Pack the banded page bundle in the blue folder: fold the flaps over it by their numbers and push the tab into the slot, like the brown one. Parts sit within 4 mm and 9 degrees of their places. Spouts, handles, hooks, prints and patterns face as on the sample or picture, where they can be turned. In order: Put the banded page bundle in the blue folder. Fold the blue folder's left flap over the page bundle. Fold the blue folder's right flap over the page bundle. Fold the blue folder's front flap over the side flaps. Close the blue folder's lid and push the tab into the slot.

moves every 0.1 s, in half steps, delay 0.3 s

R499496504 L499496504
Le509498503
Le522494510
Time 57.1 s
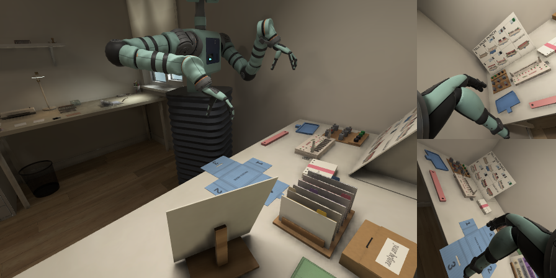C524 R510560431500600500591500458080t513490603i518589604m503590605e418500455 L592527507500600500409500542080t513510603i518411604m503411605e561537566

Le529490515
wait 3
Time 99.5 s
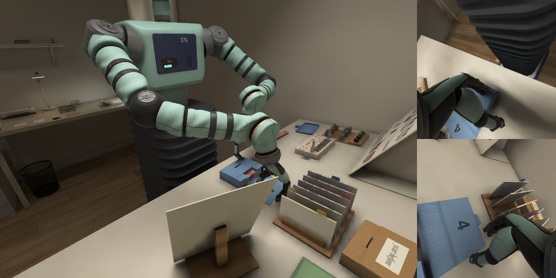C524 R541601369468594513587534464050t513507605i518571606m503570606e463534371 L535593421541589518581455538060t513497604i518425606m503424605e566542486

R499498499
hold
Li500487498
hold
R497498500
Lm500500501
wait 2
R499504501t500503500i500498500m500499500 Li500487499
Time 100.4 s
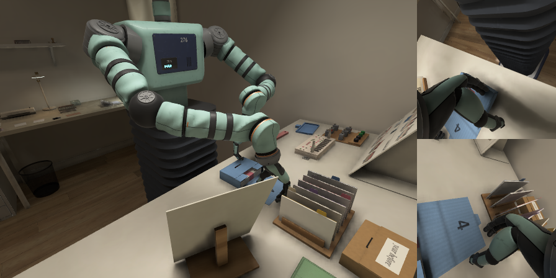C524 R541601369468594513587534465051t513506605i518571606m503570606e463534371 L535593421541589518581455538060t513497604i518424605m503424605e566542486

R499510504t501513499i500492499m500495499
R496508504t501526496i499484498m500491498
R493504504t500499500i500501500m500502500
R490502507t499493500i500504500m500503500
R489498511t499486501i500509501m500506501
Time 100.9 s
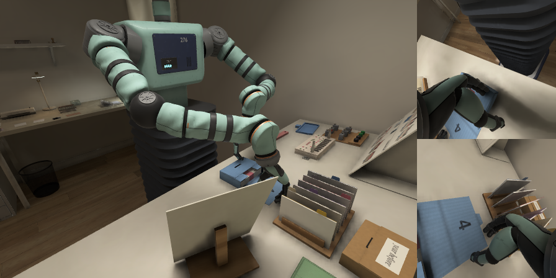C524 R541603370468594513587534465040t513513605i518567605m503567605e463534372 L535593421541589518581455539060t513497604i518425606m503424606e566542486

R491492508
R496484504501498501500i501504500 Li500486497
R497474503
R493468504i500500499
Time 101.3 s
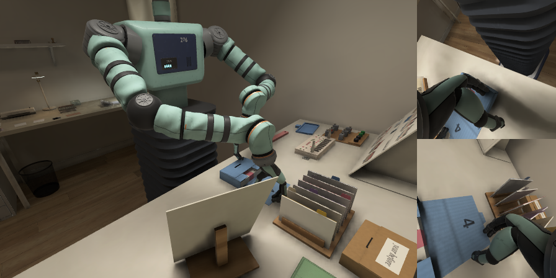C524 R539603372469594512587534465044t513511605i517568605m503569605e461535371 L535593421541589518581455539060t513497604i518425606m503424606e566542486

R489464508i500499500 Lm500500499
R487462513
R484466515 Li500486496
R482470518
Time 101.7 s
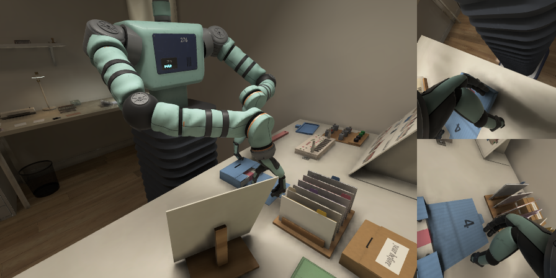C524 R538597373468594513587534465048t512509605i518570605m503570605e460534369 L535593421541590518581455538060t513497604i518425606m503424606e566542486

R480474520
R483478517t500503500i500497500m500497500 Lm500500501
R504488501500500497500t500504500m500498500
R530498485499500496500t501515498i499491499m500495499 Li501487498
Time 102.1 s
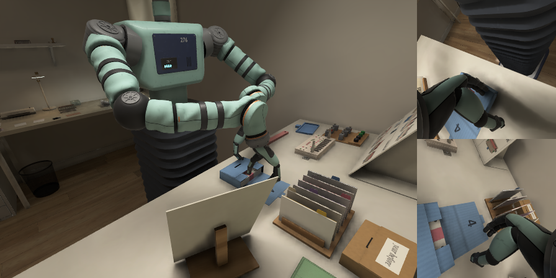C524 R535590376468594513587534465048t512509605i518569605m503570605e456533366 L535593421541589518581455538060t513497604i518424604m503424605e566542486

R557518475496500490500t500504500i500496500m500496500
R574538475493500482500t500504500i500495500m500495500 Li501488499
R561548490493500482500t500502500i500496500m500495500 Li500489499m500499500
R537546506493500484500t500503500i500496500m500495500
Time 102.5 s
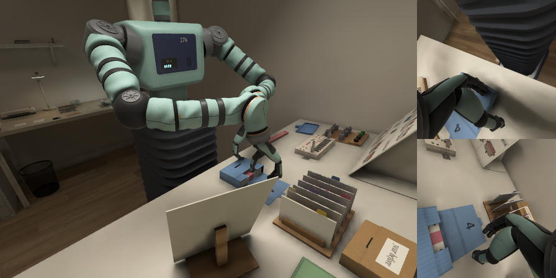C524 R539589375471595512588532465035t513517604i517564605m503566605e457532366 L535593421541589518581455538060t513497604i518423604m503425605e566542486

R516528507t501509498i500494499m500497499 Li500490499
R503508503t502522493i500486496m500493497
R500500500t500501500i500499500m500499500 Li500491499
Rt500507499i500495499m500496500 Li500491499
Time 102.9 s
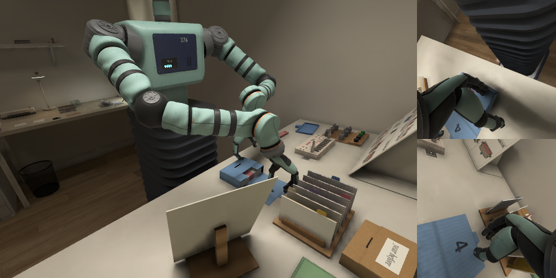C524 R550599374481598508591520464027t513520604i518559605m503560605e465535374 L535593421541590518581456539061t513497604i518422605m503424605e566542486

R496498499t499485504i500510503m500505502
R484496490504500507500t499486502i500511501m500507501 Li500491499
R470496481507500516500t499490502i500506501m500503501
R465496476507500518500t500491500i500507500m500505500
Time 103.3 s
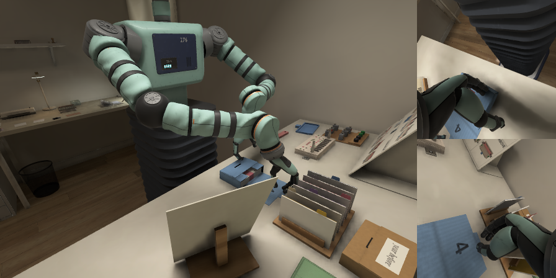C524 R551600374482598507591519464012t514530602i518552604m503556604e465535375 L534593421541590518581456539061t513497604i518423605m503424605e566542486

R465498476506500517500t500491500i500508500m500508500 Li500492499
R476504487504500510500
R490510499i500505500
R496512504
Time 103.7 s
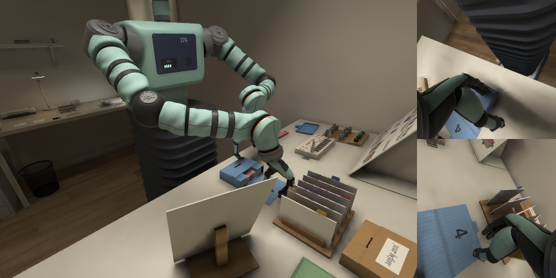C524 R544599370472595512588531465034t513516604i518563605m503563605e464534373 L534593421541590517581456539060t513497604i518423606m503424605e566542486

R494512506 Li500492498
R494508506t500499500
R494504506
R490502510 Li500493499
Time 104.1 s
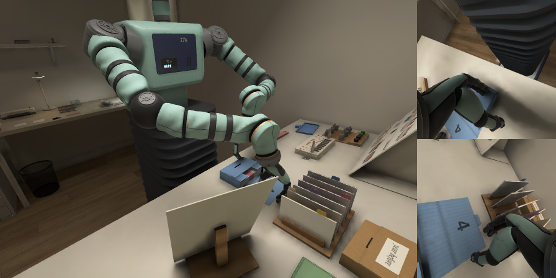C524 R542602369469594513588534465047t513510604i518569605m503570605e463535372 L534593421541590518581456539060t513497604i518424606m503424605e566542486

R487500513
R490492510
R493484507500500503500
R496476507i501494500 L501508504i500494500
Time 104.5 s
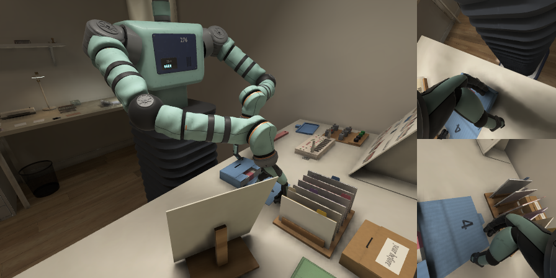C524 R540603371469594513588533465049t512509604i517572605m503570605e462536372 L534593421541590518581456538060t513497604i518423605m504424605e566542486

R494468508i502493500m501498500e496486484
R490464513i502492500
R486464517i502491500
R483466523i502489500m501497499
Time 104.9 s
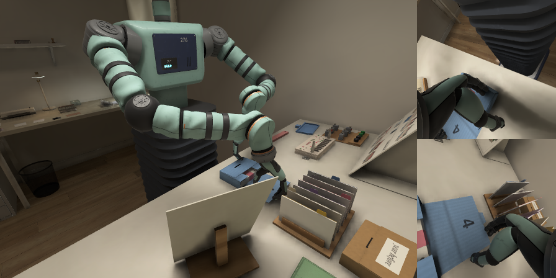C524 R539599372469594512587534464051t512509604i517575605m503571605e460536371 L534593421541590518581456538060t513497604i518424605m504424605e566542486

R480470525i502489500 Li499494499
R479476527i502488500m500499500
R482482524t500503500i502493500m499498500
R501492507501498501500t500504500i501496500m499499500
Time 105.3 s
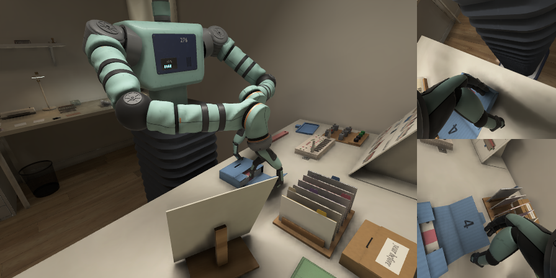C524 R536592374469594512587533464050t512509604i517574605m504569605e457533367 L534593421541590518581456538060t513497604i518424606m504424605e566542486

R527504487500498497500t501507500i500498500m500498500
R558520476497500489500t501507499i499499500
R575538476494500483500t500509499i499495500m500496500
R562546492492500483500t500509499i500494500m500495500
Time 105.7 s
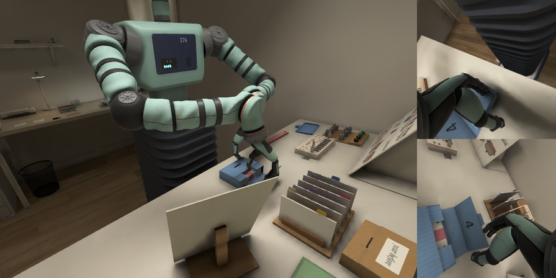C524 R536589376470595512588532465043t513511604i518567605m503567605e455532365 L534593421541590518581455539060t513497604i517424605m503425605e566542486

R540546506493500484500t499499500i500499500m500499500
R518528507t500500501i500496500m500496500
Rt500504500i500496500m500498500 Li500495500
R500498503t502521494i500486497m500493498
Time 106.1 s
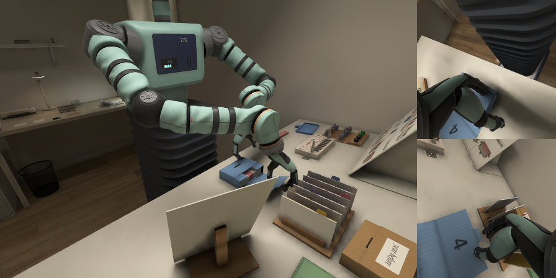C524 R549597373480598508590522463029t513521604i518563605m504563605e464534372 L534593421541590518581456538060t513497604i518424605m503424605e566542486

Rt500500501i500498500m500497500
Rt500507499i500495499m500496500 Li500495500
Rt499489502i500505501m500501501 Li500495499
R500504500i500503501m500501501
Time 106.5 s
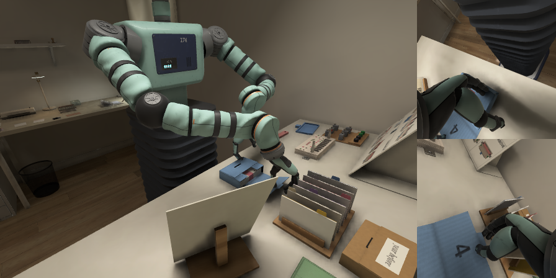C524 R551600374482598508591519463014t514530602i518554604m504559604e465535375 L534593421541590518581456539060t513497604i518424605m503424605e566542486

R500516500500498503500
R496518501
R491510506499500499500t500499501 Li500496500
R490504507496500490500
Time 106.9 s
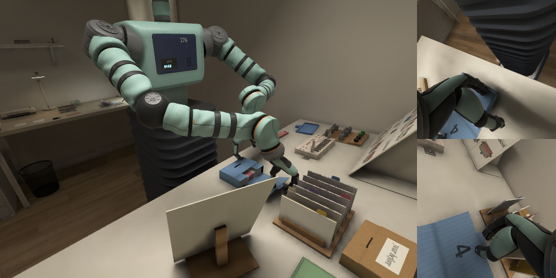C524 R551601374482598507591519464023t513522604i518558605m504559605e466536375 L534593421541590518581456539060t513497604i518424605m504424605e566542486

R489504506492500477500
R489504506487500470500
R489506506487500470500
R490504507492500477500
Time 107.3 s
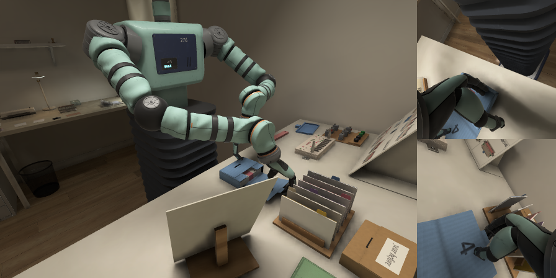C524 R550603375487599505592514464026t512520605i518559605m504559605e464538375 L534593421541590518581456539060t513497604i518424605m504424605e566542486

R490502510496500487500t500498500i500497500
R491502511t501497500i500497499e487506499
R491500511i500496499
R493500507t501497500
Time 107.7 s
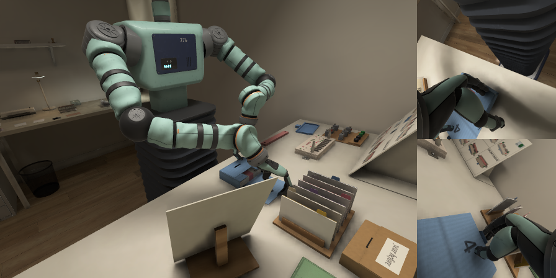C524 R548604376505600497593494463025t512522604i518561606m504559605e454544374 L534593421541590518581456539060t513497604i518424605m504425605e566542486

R496500504t500499500
R497500503501500501500t500497500i501499500m500502500 Li500496500
R496500504i501500500
R496492496503500508500t500493500i501504500m500504500 Lm500499499
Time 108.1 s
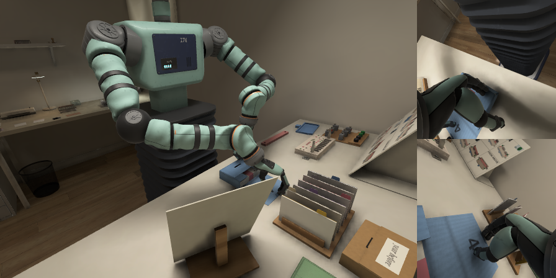C524 R547605377507600497593493463026t513520604i517559605m504559605e452545374 L534593421541590518581456539060t513497604i518424605m504425605e566542486

R499478484507500521500i500505500
R496474470513500530500t500495500i500506500m500504500 Lm500499500
R489484458515500535500t500497500i499505500m500504500
R480496455517500537500t500497500i499505500m500505500 Lm500500501
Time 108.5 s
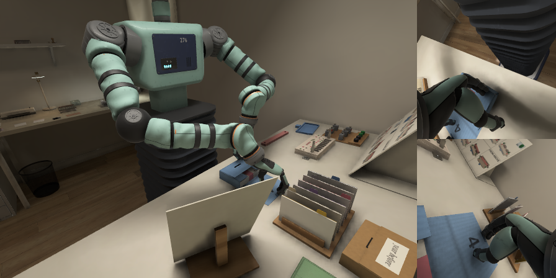C524 R546604377501600499593498463032t513516604i518560605m504562606e452544373 L534593421541590518581456539060t513497604i518424605m504424605e566542486

R473504465518500535500t500496500i500505500m500505500
R477504480515500527500
R487500493i500502500 Lm500501500
hold
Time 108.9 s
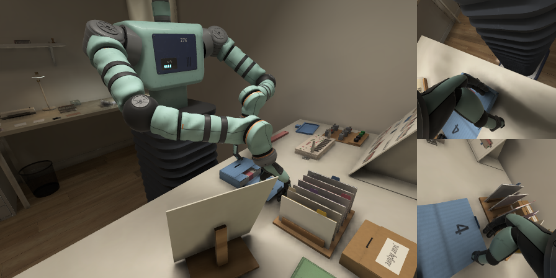C524 R542602368475596511589527464042t513512604i518567605m503567606e459536370 L534593421541590518581456539060t513497604i518424605m504424605e566542486

R499498501500500500500
hold
hold
R494494503507500510500t500497500i500502500m500503500
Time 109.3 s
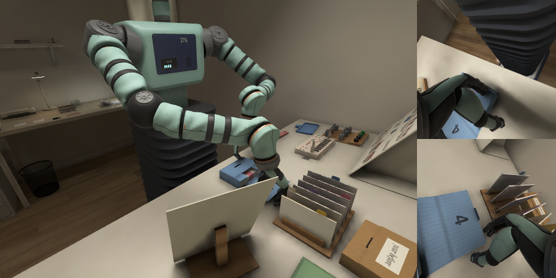C524 R539602367467593516587536466047t513509604i518570605m503569606e462534371 L534593421541590518581456539060t513497604i518424605m504425605e566542486

R489490506514500517500t500498500m500502500
R489482508517500517500t500495500i500505500m500505500
R489474508516500513500t500498500i500502500m500502500
R486478514514500509500t500496500i500504500m500504500 Lm500499500
R483486520516502507500i500502500
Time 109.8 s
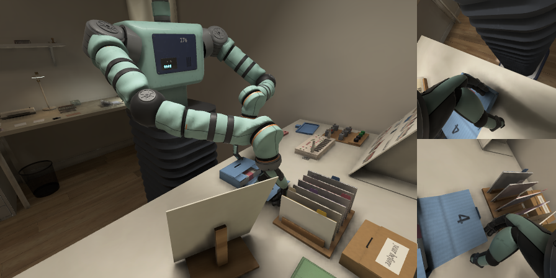C524 R538601368461590521584544468051t513507604i518571605m503571606e464533372 L534593421541590518581456539060t513497604i518424605m504425605e566542486

R480496525518504504500
R480504531518504504500
R479504532518506504500
R477500534518506504500 Li501496500
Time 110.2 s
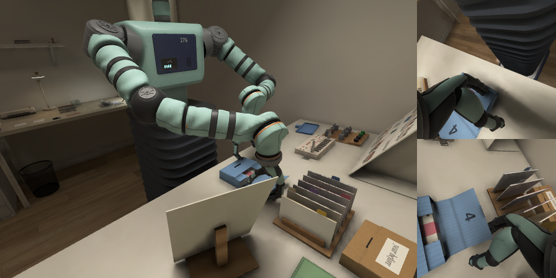C524 R535597371455583531580554474059t512504604i518575605m503575606e465531371 L534593421541590518581456539060t513497604i518424605m504425605e566542486

R481486530514504503500
R486472525
R483464525500498503500
R480462525494496503500
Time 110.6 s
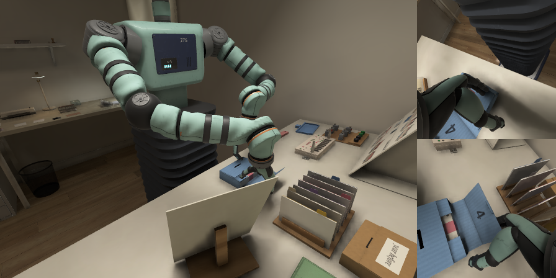C524 R530598378454577545578559479060t512503604i518576605m503576606e461535370 L534593421541590518581456539060t513497604i518424605m504425605e566542486

R479466527490494501500i501498500 Li500496499
R476472530490494501500e487484482
R476480530491494506500i501497500e494486486 L500508506
R476490530490494507500 L499508507i500496500
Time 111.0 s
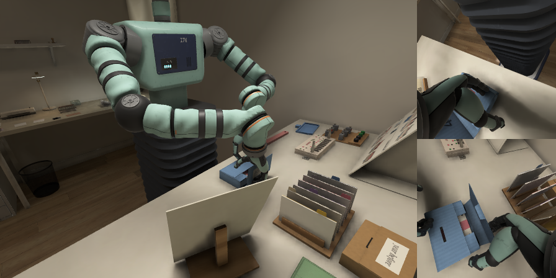C524 R526591383453576544577560479061t512503604i517577605m503576606e456534366 L534593421541590518581456539060t513497604i518425606m504424605e566542486

R479498530491496506500i500498501 Li500496500
R480502525492498503500
R484506518493498501500
R489506514496498499500
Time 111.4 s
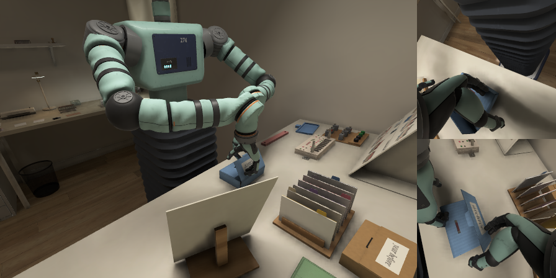C524 R521587389449578536576560477060t512503604i518576605m503576606e453532363 L534593421541589518581455539059t513497604i518425605m503425605e566542486

Ri500498500 Li501495500
hold
hold
R494502506 L500508508
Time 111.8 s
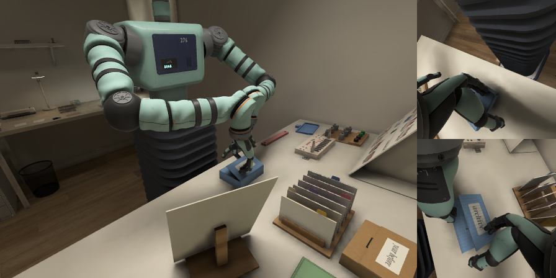C524 R518589393448580531577559475060t512503604i518575606m503576606e452532363 L534593421541589518581455539059t513497604i517425605m503425605e566542486

R490504510499502501500 L497508511m500498500
R491504508 L496508510
R496504504
R499506501i500501499 Lm500498501
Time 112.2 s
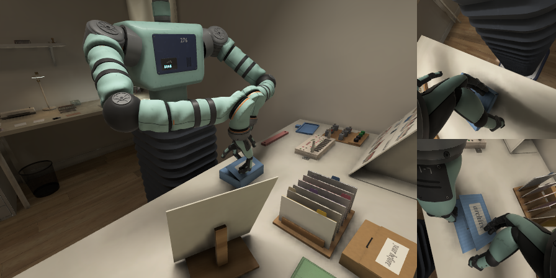C524 R517589394448580531577559475059t512503604i518574606m503576606e452533363 L534593421541590517581455539059t513497604i517425605m503425605e566542486

R501506501i500501500 Li502495500
R500506500
R499504501i500501500m500501500
R499504501 Li501495500
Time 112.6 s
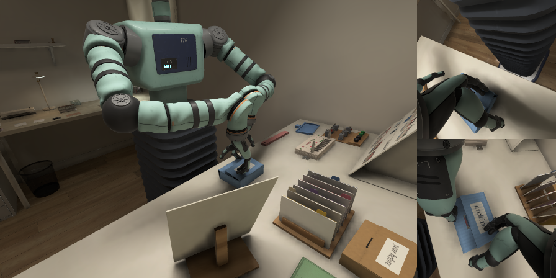C524 R516590395448580531576559474059t512503604i518574606m503576605e451533363 L533593422541589518581455539060t513497604i517425605m504425605e566542486

R499504501
Rm500502500
Ri500502500m500503500
Ri500503500
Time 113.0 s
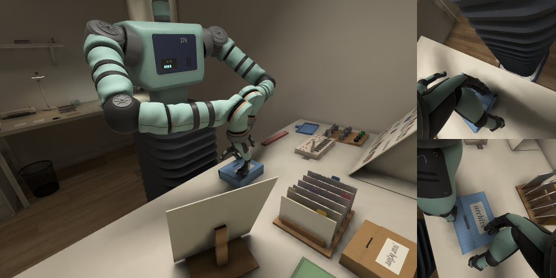C524 R517592395448580531576559474058t512503604i518574605m503574605e451534364 L533593422541589518581455539060t513497604i518424605m504424606e566542486

Rm500504500 Lm499498500
Li500495500
R499496501i500503500 Lm500499499
R497486500m501504500 Li500494500m500499499
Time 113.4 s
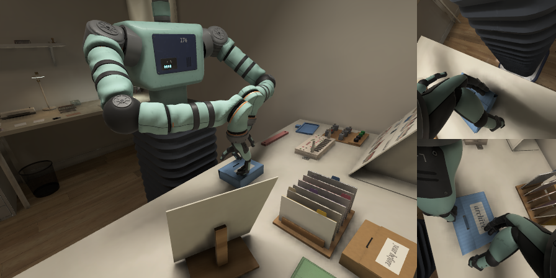C524 R517592395449580530576559474058t512503604i518574605m503574605e451534364 L533593422541590518581455539060t513497604i518425606m504424606e566542486

R500482500i500503499
R500488500m500501500 Li500494499m500501500
Ri500501500m500499500
Rm499498500
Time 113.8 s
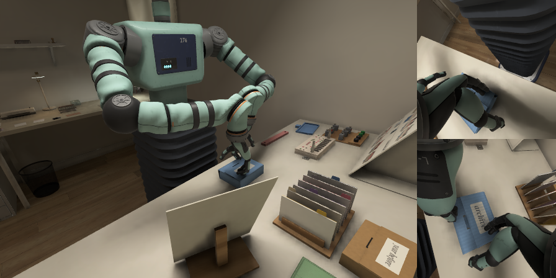C524 R516590395448580531576559474061t512503604i518576605m503577605e451533363 L533593422541590518581456539060t513497604i518425606m503424605e566542486

L503508503i500494499
hold
Ri500499500
R500498500500502500500 L506508500
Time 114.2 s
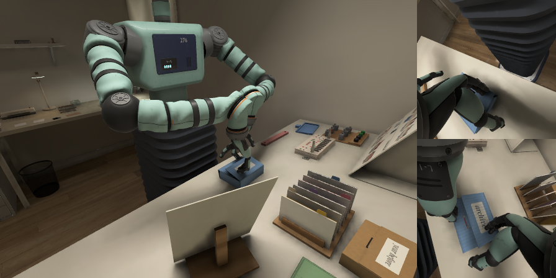C524 R516589395448580531576559474061t512503604i518577605m504577605e451533363 L533593422541590518581456539060t513497604i518425606m503424605e566542486

R500500500 L507508499
R500504500i500499500 Li499494499
R500506500
R500506500 L503508503
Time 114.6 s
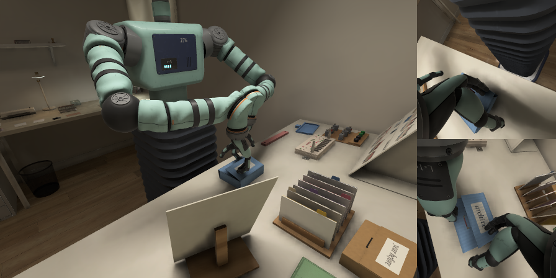C524 R516589395448580531576559474061t512503604i518577605m503576605e451533363 L533593422541590518581456539060t513497604i518424605m503424605e566542486

R500506500
R499504501
R499504501i499501500
R499506501i499502500m501501501
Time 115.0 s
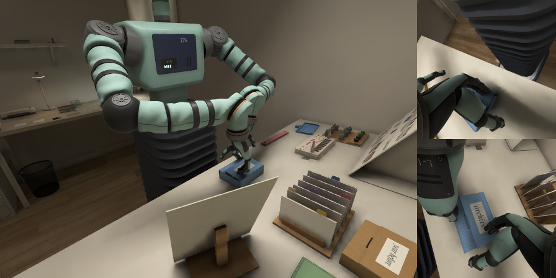C524 R517591395448580531576559474060t512503604i518575605m503576605e451533363 L534593421541590518581456539060t513497604i517424605m503425605e566542486

R497506500m501502501
R497504500i500503500 Li501495500
Ri500503500
Rm500503500
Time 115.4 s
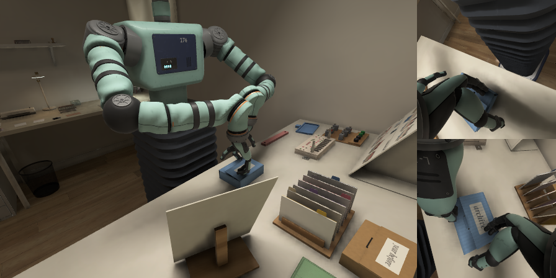C524 R517591395449580531576559473058t512503604i517573605m503574605e451534364 L534593422541589518581455539060t513497604i517424605m503425605e566542486

Rm500504501
R499498501i501503500
R499488501
R499482501i501503500m500504500
R499486501i500500499 Li501494500
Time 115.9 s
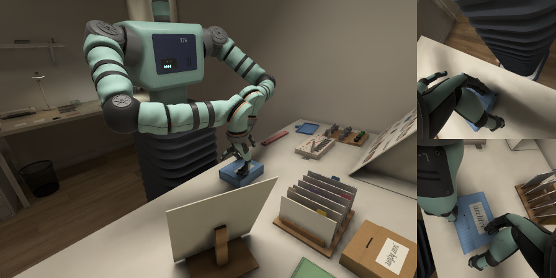C524 R517592395449580531576559473059t512503604i517575605m504574605e451534364 L534593421541589518581455539060t513497604i518424605m503425605e566542486

Ri500499500
Ri500498500
Rm501500500
hold
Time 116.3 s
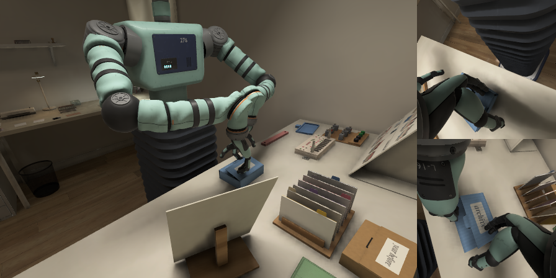C524 R516589395449580531576559474062t512503604i518577605m503578606e451533363 L534593421541590518581455539060t513497604i518425605m503425605e566542486

Rt500501500m500501500
R507494496503500500500m500499500
R518488485504502499500t500502500i500499500m499500500
R528486475501502493500t500502500
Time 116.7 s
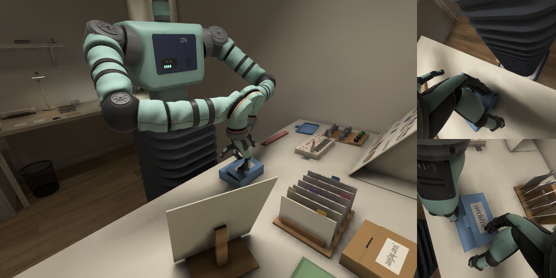C524 R516589395448580531576559474061t512503604i518576605m504578606e451533363 L534593421541590518581456539060t513497604i518425606m503425605e566542486

R534490469497504486500t500502500i500499500m499500500
R533496473494504483500t500502500i500499500m500499500
R526500480492502483500
R521502485490502482500i500499500
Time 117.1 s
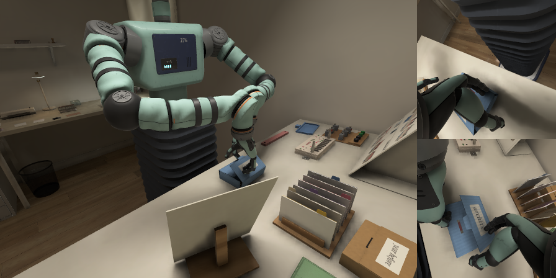C524 R521587391452581533578557473059t513504604i518575605m503577606e453532363 L534593421541590518581456539060t513497604i518425606m503425605e566542486

R521504487490502482500t500502500i500499500m500499500
R514502492493502487500t500503500i500497500m500497500
Rt500504500i500495500m500495500
R500498500500500497500i500495500m500495500
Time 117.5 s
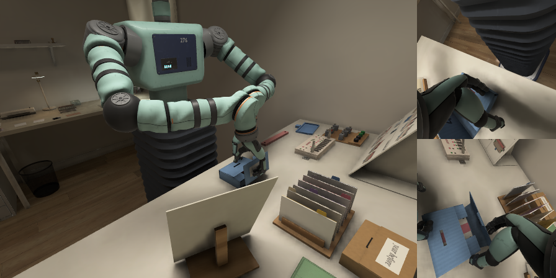C524 R528588386464589529584544469056t513506604i518574605m503577606e452533363 L534593421541590518581456539060t513497604i518425606m503425605e566542486

Rm500495500
Rt500502500i500499500m500499500
R506498500496500496500t500502500i500498500m500497500 Li500493499
R517500497490500490500t500501500i500499500m500499500
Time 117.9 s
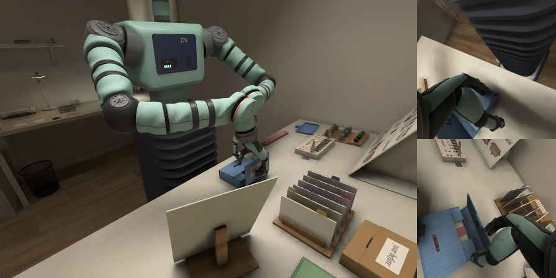C524 R529589385468591527586540467048t513509604i518569605m503572606e451534363 L534593421541590518581456539060t513497604i518425606m503425605e566542486

R524500496487500487500i500499500
R525500494486500486500m500499500
R531502492483500483500t500501500i500499500
R542504486479500479500t500503500i500497500m500497500
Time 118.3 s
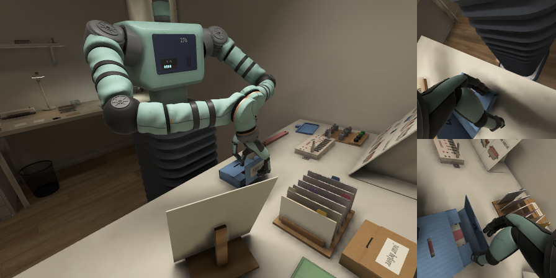C524 R532589384473593523588534466044t513511604i518567605m503569606e451534364 L534593421541590518581455539060t513497604i518425605m503425605e566542486

R547512482480500483500t500505500i500495500m500495500
R544522479487500493500i500495500m500494500
R535530479496500501500t500504500i500495500m500494500
R526534480501502507500t500504500i500496500m500494500
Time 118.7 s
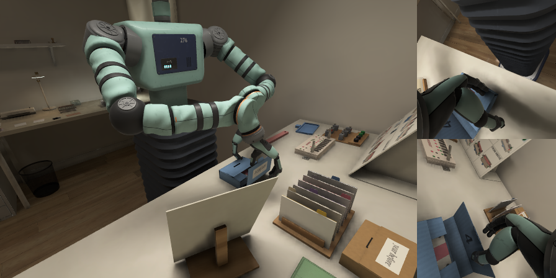C524 R540590381485598510591517462041t513512604i518566605m503567606e453536366 L534593421541590518581455539060t513497604i517424605m503425605e566542486

R518532485503502508500t500504500i500497500
R511528489501500507500t500504500 Li501494499
R507522490t500501500i500499500
R507516490i500498500m500499500
